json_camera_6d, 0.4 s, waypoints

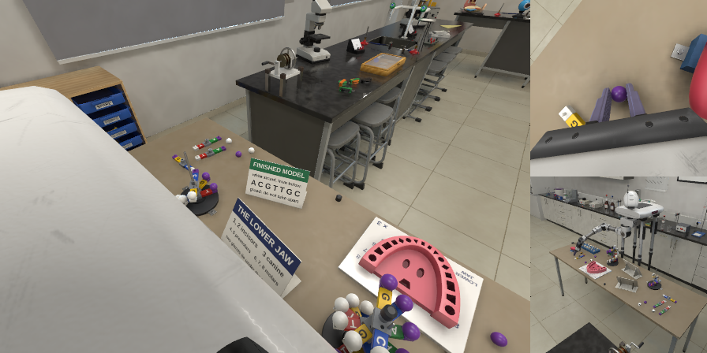R 731 506 394, 48 56 67, 18 69 -70, 27. Base. Head 44 43. Camera 660, 0 -73 -68
{"arm": {"position": [0.731, 0.506, 0.394], "rotation": [0.856, -0.462, -0.230, 0.181, 0.686, -0.705], "gripper": 0.027}, "base": [0.000, 0.000, 0.000], "head": [0.765, 0.750]}

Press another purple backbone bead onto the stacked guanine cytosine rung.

{"arm": {"position": [0.721, 0.470, 0.374], "rotation": [0.854, -0.468, -0.226, 0.188, 0.684, -0.705], "gripper": 0.025}, "base": [0.000, 0.000, 0.000], "head": [0.758, 0.750]}
